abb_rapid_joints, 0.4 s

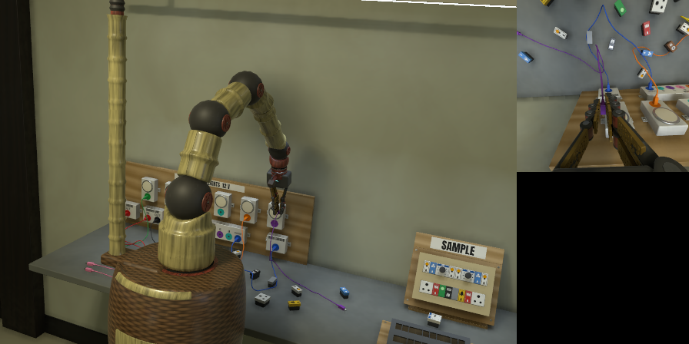R joints 4 24 35 74 1 33 -5, 734 -51 277, 23 -1 -97, 1 100 0, 11. Torso joints 433. Base. Camera -1087 -596 968, 91 32 -27, 35 -93 8
MoveAbsJ [4.5,24.3,35.5,73.7,1.4,32.7,-4.8], vmax, fine, tool0;
g_MoveTo 10.6;
Set_torso [433.5];
Set_base [0.0,0.0,0.0];

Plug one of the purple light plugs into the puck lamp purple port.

MoveAbsJ [1.0,31.3,36.9,70.2,0.3,27.6,-0.5], vmax, fine, tool0;
g_MoveTo 0.0;
Set_base [0.0,-0.1,0.0];
